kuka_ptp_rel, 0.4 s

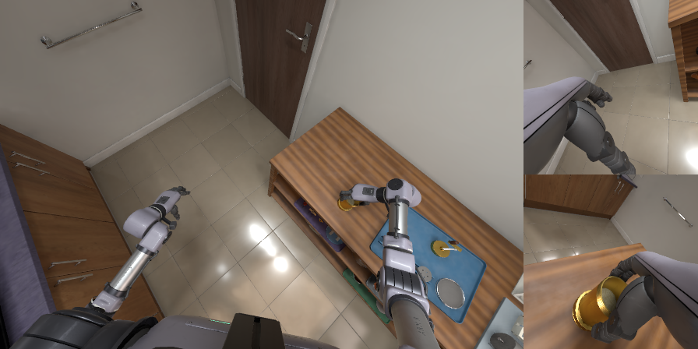R joints 17 26 70 61 -87 -88, 463 -382 73, 1 -1 -100, 20 98 -1, 70, tips 15 4 124, 24 89 125, 5 89 125, -11 41 66, -27 38 59. L joints -35 33 121 13 -46 23, 315 383 117, 0 0 -100, -100 0 0, 96, tips 15 12 123, 26 -105 124, 5 -106 125, -16 -106 122, -40 -102 103. Torso joints 580. Base. Camera 215 9 888, 36 6 -93, 16 -99 0

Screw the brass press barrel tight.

R: PTP_REL {A1 16.78, A2 -7.37, A3 -25.39, A4 -19.20, A5 -15.83, A6 -40.34}
L: PTP_REL {A1 -0.01, A2 -0.08, A3 0.02, A4 -0.02, A5 -0.02, A6 -0.05}
